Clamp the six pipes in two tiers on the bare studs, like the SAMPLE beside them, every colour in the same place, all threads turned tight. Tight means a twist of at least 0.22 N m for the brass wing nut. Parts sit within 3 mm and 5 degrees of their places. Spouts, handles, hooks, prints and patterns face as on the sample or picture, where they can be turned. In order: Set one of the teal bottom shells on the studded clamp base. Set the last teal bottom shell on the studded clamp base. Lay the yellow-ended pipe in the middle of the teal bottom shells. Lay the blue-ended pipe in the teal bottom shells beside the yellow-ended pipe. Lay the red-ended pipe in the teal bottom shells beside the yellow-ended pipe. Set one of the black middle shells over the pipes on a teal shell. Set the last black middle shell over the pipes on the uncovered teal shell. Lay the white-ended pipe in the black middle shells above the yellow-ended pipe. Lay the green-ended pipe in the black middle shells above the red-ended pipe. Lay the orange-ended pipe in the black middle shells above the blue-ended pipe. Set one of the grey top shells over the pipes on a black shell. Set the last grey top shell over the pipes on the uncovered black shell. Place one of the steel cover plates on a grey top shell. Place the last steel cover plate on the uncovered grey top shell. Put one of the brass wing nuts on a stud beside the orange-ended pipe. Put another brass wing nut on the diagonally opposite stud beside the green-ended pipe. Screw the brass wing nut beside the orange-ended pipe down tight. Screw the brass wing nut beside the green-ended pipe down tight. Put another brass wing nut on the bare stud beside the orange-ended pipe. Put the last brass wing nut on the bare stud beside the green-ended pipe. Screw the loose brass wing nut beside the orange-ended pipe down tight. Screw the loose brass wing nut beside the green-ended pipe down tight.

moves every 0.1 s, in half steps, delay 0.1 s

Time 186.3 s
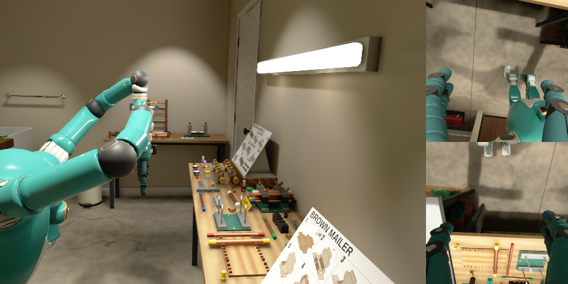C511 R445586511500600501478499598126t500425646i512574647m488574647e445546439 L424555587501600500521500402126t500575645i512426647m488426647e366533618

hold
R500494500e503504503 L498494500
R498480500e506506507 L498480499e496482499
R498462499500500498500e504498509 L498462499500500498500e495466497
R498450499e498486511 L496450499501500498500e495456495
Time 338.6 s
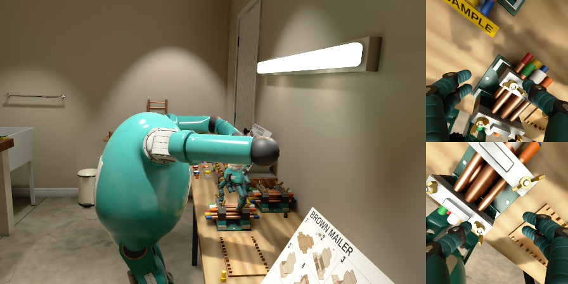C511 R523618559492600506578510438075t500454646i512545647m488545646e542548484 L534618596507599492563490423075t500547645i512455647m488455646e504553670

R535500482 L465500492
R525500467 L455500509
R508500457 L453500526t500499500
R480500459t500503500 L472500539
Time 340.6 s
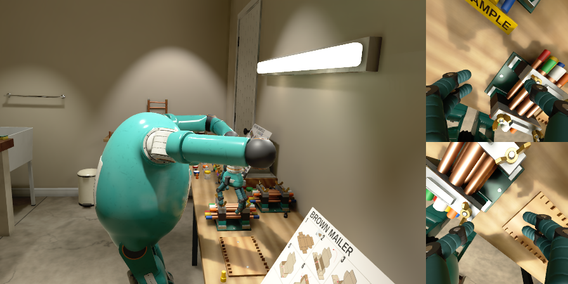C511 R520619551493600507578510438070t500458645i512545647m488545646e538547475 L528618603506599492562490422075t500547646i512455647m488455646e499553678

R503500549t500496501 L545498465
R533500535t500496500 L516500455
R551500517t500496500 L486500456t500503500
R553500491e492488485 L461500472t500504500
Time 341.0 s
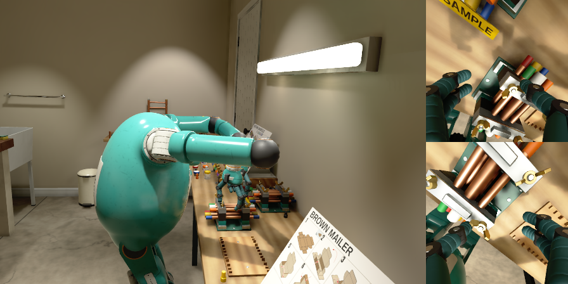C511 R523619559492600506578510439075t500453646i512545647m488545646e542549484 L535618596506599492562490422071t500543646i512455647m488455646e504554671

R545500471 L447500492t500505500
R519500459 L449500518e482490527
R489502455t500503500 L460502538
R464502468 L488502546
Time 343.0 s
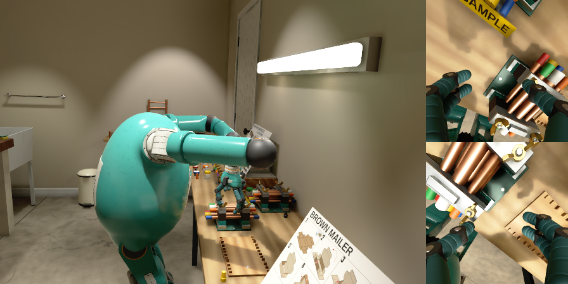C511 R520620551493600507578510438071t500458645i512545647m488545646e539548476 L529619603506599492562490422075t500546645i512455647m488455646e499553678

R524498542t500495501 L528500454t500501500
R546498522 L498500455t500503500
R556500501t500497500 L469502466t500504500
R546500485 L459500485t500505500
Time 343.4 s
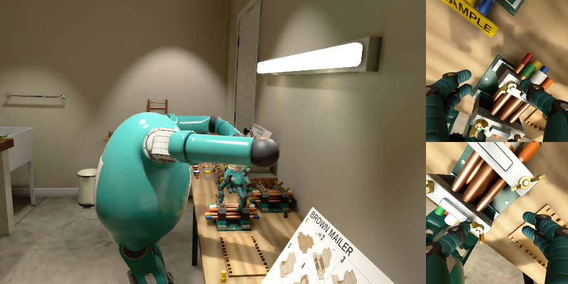C511 R525620559492599507578510439077t500451646i512545647m488545646e542549484 L534619595506599492562490422071t500543645i512455647m488455646e504553670

R529500475 L461500499
R511500475t500503500 L469502509t500502500
R497500480t500505500 L477504516
R487502480t500507500 L481504523t500496500
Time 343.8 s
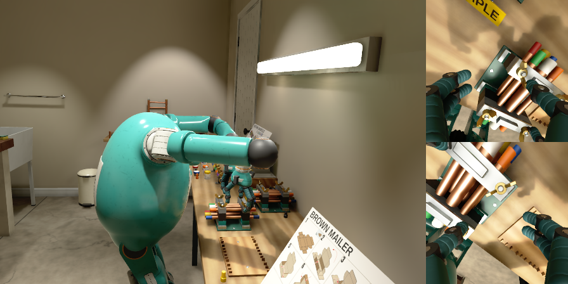C511 R530619555493599507578510438080t500448646i512545647m488545646e540548478 L528619595507599492563489423079t500551645i512455647m488455646e504553671

R482502476 L484504526t500493501
R478504476t500508499 L490504529t500488501
R474504477 L495504530t500483501
R475504481t500507500 L499504529t500478501
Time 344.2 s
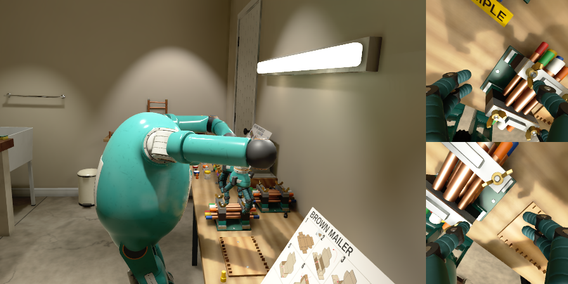C511 R528619552494599508577510437077t500451645i512545647m488545646e538547475 L526619598507599490561488422090t500562644i512455647m488455646e501553675

R475504481t500507500 L502502526t500474501
Lt500470501
L492506510t500473500
R479506480 Lt500492500
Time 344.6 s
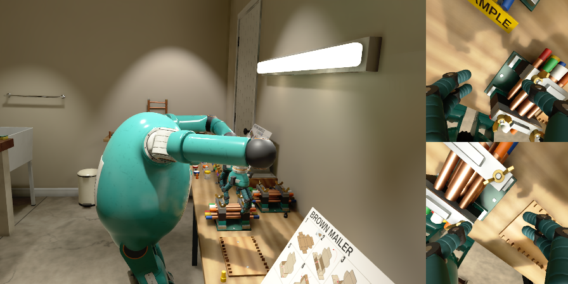C511 R528619552494599509576510435074t500454645i512545647m488545646e538547474 L526619602507599491562489422074t500545645i512455647m488455646e499553678

Lt500508500
Lt500512500
Rt500504500 Lt500510500
Rt500503500 L497496495
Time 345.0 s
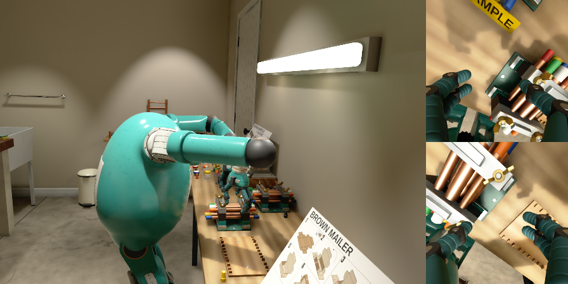C511 R528619552494599509575510435074t500454645i512545647m488545646e538547474 L526620603506599491562489422070t500542645i512455647m488455646e499553678

L496496493
hold
L497498495
hold
Rt500503500
R484506483
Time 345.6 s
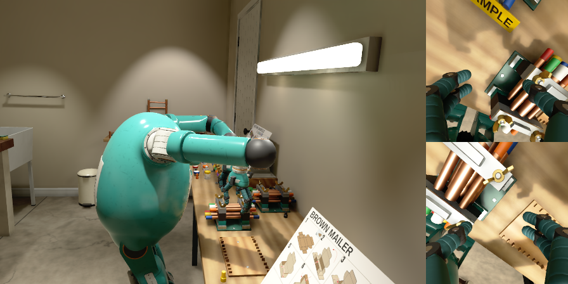C511 R528619552495599509575510435074t500454645i512545647m488545646e538547474 L526620602506599491562490422075t500546645i512455647m488455646e499553677

R497502497t500502500 L504494499
R506496509 L511492504
R508482515 L517494504
R503470514 L521500503
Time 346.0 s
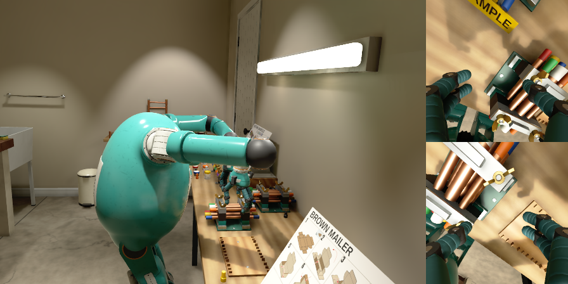C511 R528619553493600507577510436074t500455645i512545647m488545646e539548476 L527619602506599492562490422075t500546645i512455647m488455646e499553677

R502466508t500499500 L522502499
R501462496t500498500 L521500493
R502454473498500499500 L518500488
R503450450497500495500 L515502484
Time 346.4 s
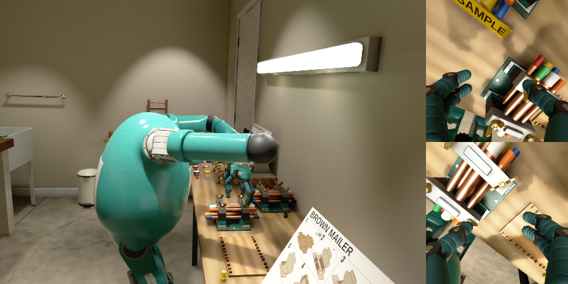C511 R529612554493600507578510438073t500455645i512545647m488545646e539544477 L532619602506599492562490422075t500546645i512455647m488455646e500553676

R504454431494500493500t500499500e459458440 L515502478
R507464418492500494500e449462434 L514504472t500508501
R507476416494500493500e441470434 L507504470t500514501
R507488426495500495500 L501506469t500520502
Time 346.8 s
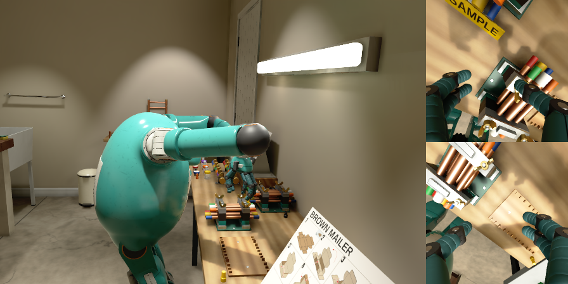C511 R530602540498600503578503438074t500454645i512545647m488545646e530535465 L534618599507599492562489422061t500532644i512455647m488455646e503553673

R506506447 L497506470t500525502
R503518469 L495506470t500530501
R503512485 Lt500534501
Lt500537500
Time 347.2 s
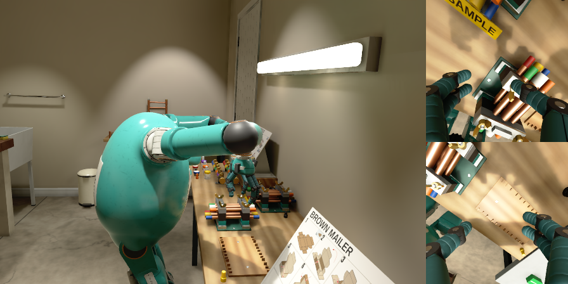C511 R531602529500600500578500438075t500454645i512545647m488545646e522533456 L534618598507599492564489424057t500529643i512455647m488455646e504553671

Lt500541499
Lt500543497
Lt500545496
Lt500547494
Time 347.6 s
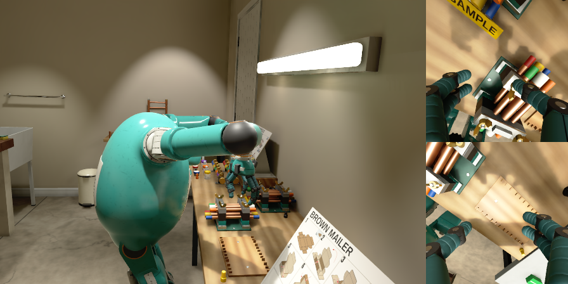C511 R531602529500600500578500438075t500454645i512545647m488545646e521533456 L534618598507599493564490424061t500532644i512455647m488455646e503553671

R503502493 Lt500548493
R504502489 Lt500549492
L502506467
Lt500547493
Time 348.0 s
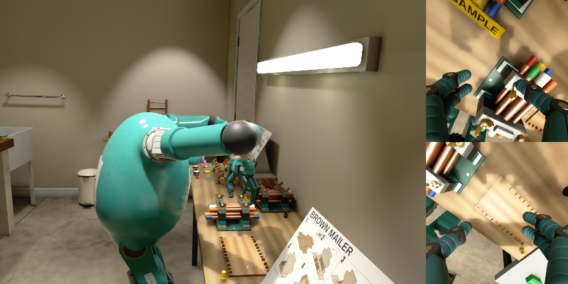C511 R531602529500600500578500438075t500454645i512545647m488545646e521533455 L533618599507599493564490424064t500536644i512455647m488455646e503553672

R504502493
hold
L503506470
L504502493t500546493
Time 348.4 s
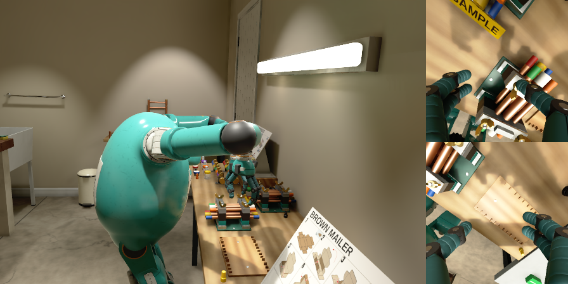C511 R531602528500600500578500438075t500454645i512545647m488545646e521533455 L533618599507599493565490424065t500537644i512455647m488455646e503553672

L505496513
L505484513
L508466506
L506458499t500528492
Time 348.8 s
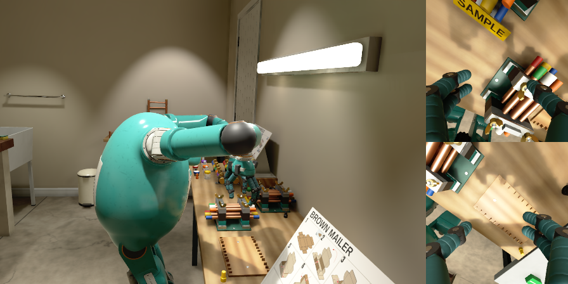C511 R531602528500600500578500438075t500454645i512545647m488545646e521533455 L532616603506599492562490422090t500561644i512455647m488455646e501552675

L494458508502500501500t500487503
L477448534505500503500t500471507e480460521
L463444560508500506500t500470506e464454537
L454454577508500508500e451460546
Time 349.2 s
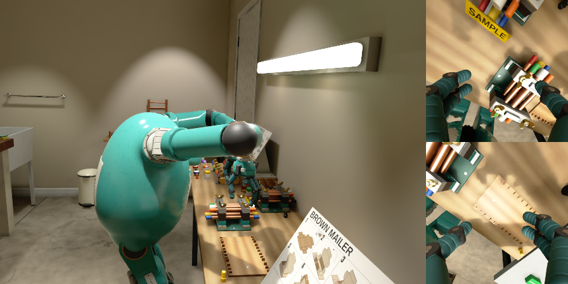C511 R532602527500600500578500438075t500454645i512545647m488545646e521533455 L530605607505600494562492422087t500559644i512455647m488455646e498545678

L454468577508500508500
L464492558508500506500
L479510532
L491512514
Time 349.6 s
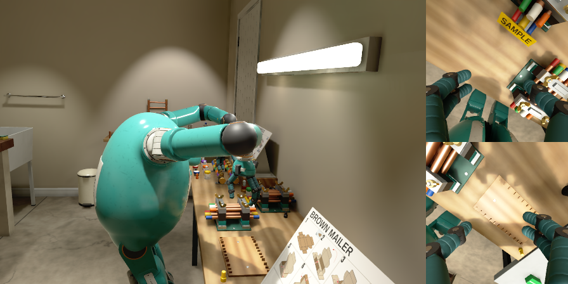C511 R531602528500600500578500438075t500454645i512545647m488545646e521533455 L521600621501600499562499422076t500548645i512455647m488455646e488539688

hold
hold
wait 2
L500502500
L503504503
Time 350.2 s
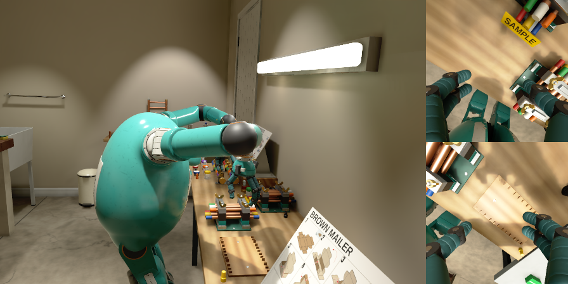C511 R531602528500600500578500438075t500454645i512545647m488545646e521533455 L520601622500600500563500422076t500547645i512455647m488455646e486540689

hold
hold
hold
hold
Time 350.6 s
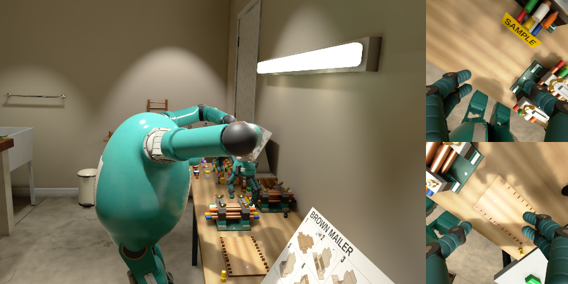C511 R531602528500600500578500438075t500454645i512545647m488545646e521534455 L521602623500600500563500422076t500547645i512455647m488455646e486540689

hold
hold
hold
hold
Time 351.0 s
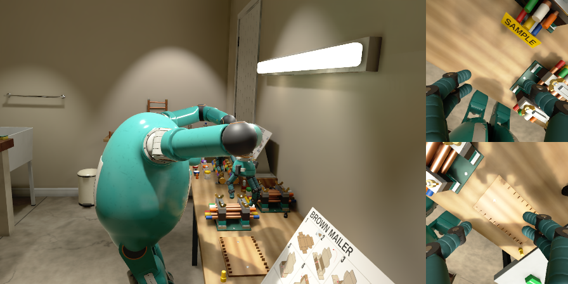C511 R531602528500600500578500438075t500454645i512545647m488545646e521534455 L521602623500600500563500422076t500547645i512455647m488455646e486540689

hold
hold
hold
hold
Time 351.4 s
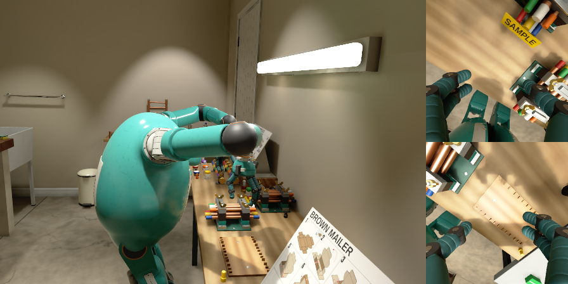C511 R531602528500600500578500438075t500454645i512545647m488545646e521534455 L521602623500600500563500422076t500547645i512455647m488455646e486540689

done
